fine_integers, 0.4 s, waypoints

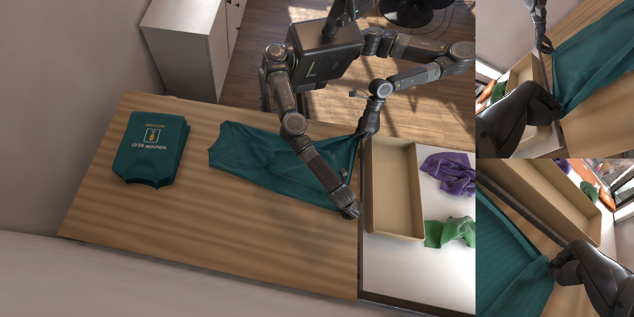R 679 -69 20, -6 -13 -99, 38 91 -14, 0, tips 14 40 124, 22 51 126, 3 49 127, -13 47 121, -27 49 109. L 385 103 83, 0 0 -100, -94 35 0, 0, tips 16 -42 125, 22 -53 126, 2 -47 125, -13 -47 121, -27 -49 109. Base. Camera 805 -544 1070, -39 8 -92, 22 97 -1
67853,-6931,2020,-6126,-30423,2106,0,1393,4046,12449,2198,5075,12583,293,4900,12676,-1271,4688,12120,-2722,4897,10923,38480,10325,8269,17887,-25789,57,0,1561,-4240,12452,2234,-5303,12648,226,-4715,12473,-1278,-4713,12146,-2718,-4900,10948,0,0,0

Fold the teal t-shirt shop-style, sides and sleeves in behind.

67859,-6931,1997,-6123,-30424,2087,0,2003,7690,10462,1897,2980,11601,526,3630,11971,-1267,4713,12159,-2710,4921,10922,39947,9943,9452,19264,-24811,48,0,2000,-7847,10363,1834,-2838,11496,450,-3914,12026,-1278,-4708,12145,-2724,-4893,10948,-24,-4,6
